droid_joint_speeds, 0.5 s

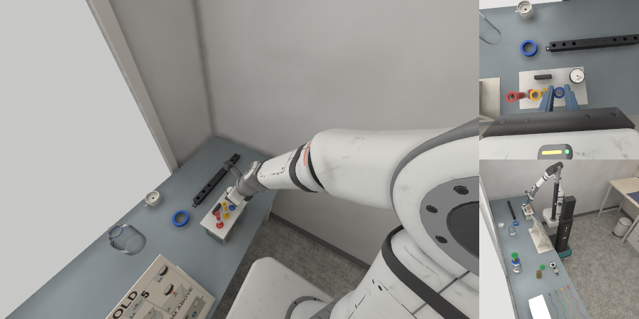R joints -57 9 135 52 19 -81, 251 398 211, 1 48 -88, 100 1 1, 20. Torso joints 522. Base. Head 33 46. Camera -8 193 755, 59 37 -72, 54 -84 0

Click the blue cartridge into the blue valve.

[0.00, -0.01, -0.01, -0.03, 0.01, 0.04, 1.00, 0.001, 0.000, 0.000, 0.000, 0.00, 0.00]
